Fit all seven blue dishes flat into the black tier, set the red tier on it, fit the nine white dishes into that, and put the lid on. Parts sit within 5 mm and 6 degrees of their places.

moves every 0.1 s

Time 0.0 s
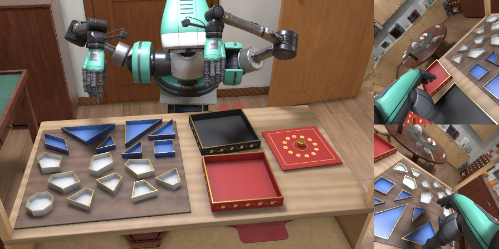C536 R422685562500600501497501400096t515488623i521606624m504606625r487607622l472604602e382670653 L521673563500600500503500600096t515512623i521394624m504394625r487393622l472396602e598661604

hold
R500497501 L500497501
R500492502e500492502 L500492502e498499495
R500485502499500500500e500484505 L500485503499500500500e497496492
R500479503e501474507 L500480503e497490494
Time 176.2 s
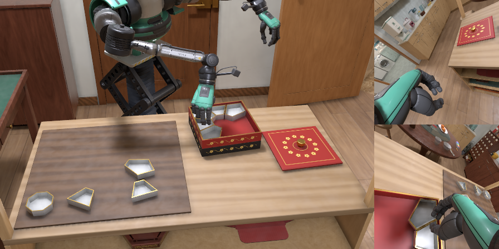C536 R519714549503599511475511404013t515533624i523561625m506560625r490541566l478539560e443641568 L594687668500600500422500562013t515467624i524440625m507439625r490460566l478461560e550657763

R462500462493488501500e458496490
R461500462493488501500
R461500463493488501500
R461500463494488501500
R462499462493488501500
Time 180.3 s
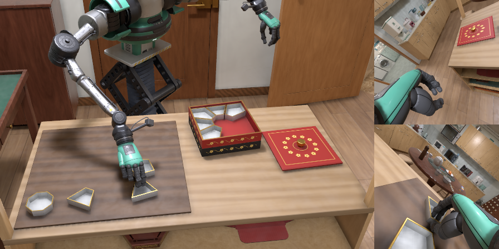C536 R461735489510596475536473411009t515535624i524559625m506558625r490541566l478539560e392651570 L594687668500600500422500562013t515467624i524440625m507439625r490460566l478461560e550657763

Rt500503500i500496500m500496500
Rt500503500i500496500m500496500
Rt500503500i500495500m500495500
Ri500499499m500499499
Rt501509497i499496498m499496498r500500498l501500498
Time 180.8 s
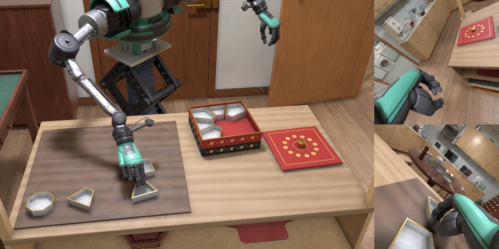C536 R461735489510596475536473411001t515538624i524553626m507553626r490541566l478539560e392651570 L594687668500600500422500562013t515467624i524440625m507439625r490460566l478461560e550657763

Rt502517493i498494497m499493496r500500497
Rt502519492i498492497m499492495r500500497l501500497
Ri498491496m499491495r500500497
Rr500500497l501500498
R500495501r500500497l501500498
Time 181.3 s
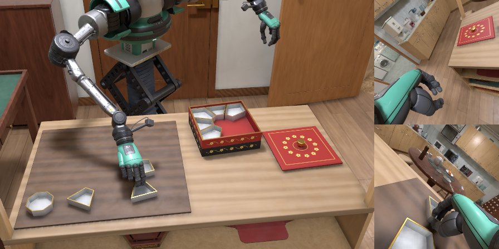C536 R461735489510596475536473411000t515540623i523553625m505553625r490541562l479539556e392651570 L594687668500600500422500562013t515467624i524440625m507439625r490460566l478461560e550657763

R500487501r500500497l500500498
R500476500
R500465500r500501497l500500498
R503457503500498500500
R508453508500496500500
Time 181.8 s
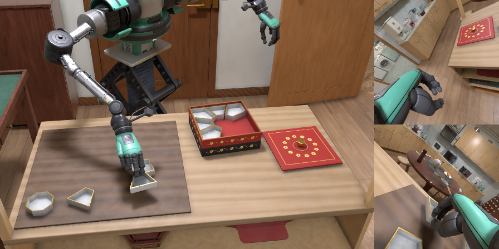C536 R461724489510596475536473411000t515540623i523553625m505553625r490541558l479540553e386649573 L594687668500600500422500562013t515467624i524440625m507439625r490460566l478461560e550657763

R518462517500491500500r499501499l500501499
R530479527500486500500
R539493533500482500500
R541499535500481500500r500501499l500501499
R541499536500480499500
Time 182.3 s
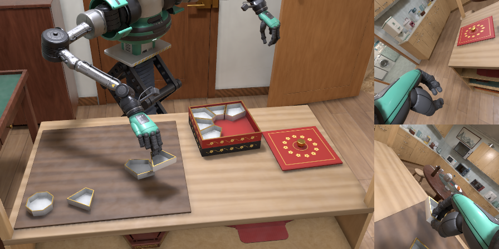C536 R477712503516596478558473423000t515540623i523553625m505553625r490542556l478541552e384648574 L594687668500600500422500562013t515467624i524440625m507439625r490460566l478461560e550657763

R540500536500480500500
R540499536500481500500e513496492
R541499536500481499500e517494491
R541499535500481499500
R541500535501481500500
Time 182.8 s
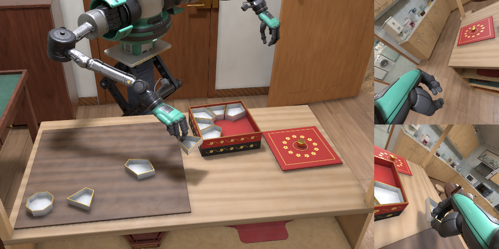C536 R498712522522596485580473447000t515540623i523553625m505553625r490543556l478541551e392646570 L594687668500600500422500562013t515467624i524440625m507439625r490460566l478461560e550657763

R541499536501481500500
R540499536500481500500
R540499535500481499500
R541499534500481499500t501516493i498490496
R541500535500481500500
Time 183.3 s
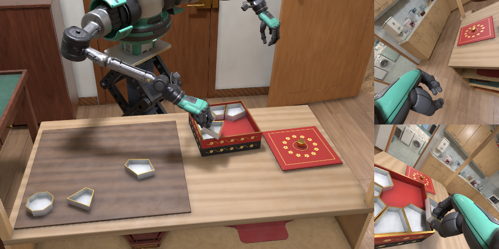C536 R520712540526596494594473477000t515540623i524553625m505553625r490543556l478541551e406643566 L594687668500600500422500562013t515467624i524440625m507439625r490460566l478461560e550657763

R541499535500481500500
R541499535500481500500
R541499535500481499500
R538499533500482499500
R533500529500484500500
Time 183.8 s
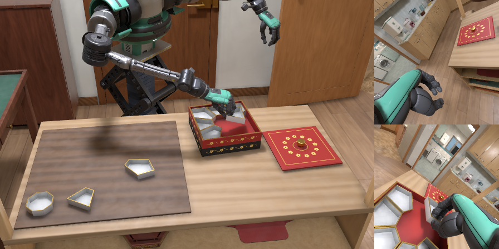C536 R539712557526596502596473506000t514540623i524552625m505553625r490543556l478541551e425648565 L594687668500600500422500562013t515467624i524440625m507439625r490460566l478461560e550657763

R525502522500488500500
R515507514500492499500e517508503
R507507506e508505502
hold
hold
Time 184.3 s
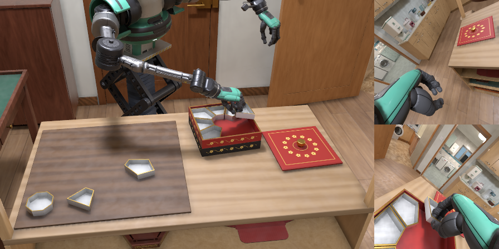C536 R548714566526596507594473521000t514540623i524552625m505553625r490543556l478541551e433653566 L594687668500600500422500562013t515467624i524440625m507439625r490460566l478461560e550657763

hold
hold
R499502501
R498504501500501498500
R497505501499502498500
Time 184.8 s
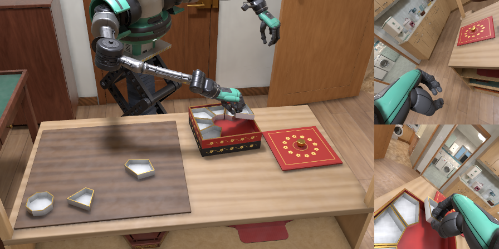C536 R548715566526596507594473521000t514540623i524552625m505553625r490543556l478541551e432653566 L594687668500600500422500562013t515467624i524440625m507439625r490460566l478461560e550657763

R497504500499502498500
R498506500
R499510500
R500512500
R500514500
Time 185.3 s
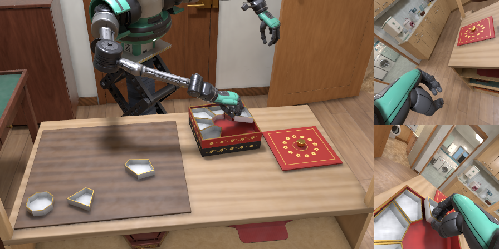C536 R547719566529596505594471519000t514540623i524552625m505553625r490543556l478541551e431655566 L594687668500600500422500562013t515467624i524440625m507439625r490460566l478461560e550657763

R500514499
R500513500
R502510503
R503507506
R502504505
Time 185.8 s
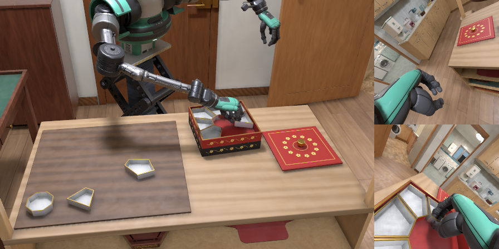C536 R548725567529596505594471519000t514540623i524552625m505553625r490543556l478541551e433659567 L594687668500600500422500562013t515467624i524440625m507439625r490460566l478461560e550657763

hold
R500501501
R500500500
hold
hold
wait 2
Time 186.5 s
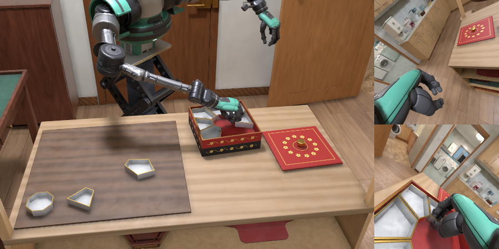C536 R548726568529596505594471519000t514540623i524552625m505553625r490543556l478541551e433659567 L594687668500600500422500562013t515467624i524440625m507439625r490460566l478461560e550657763

hold
R499500501i497490496m501490495
hold
hold
Ri498491496m498493496
hold
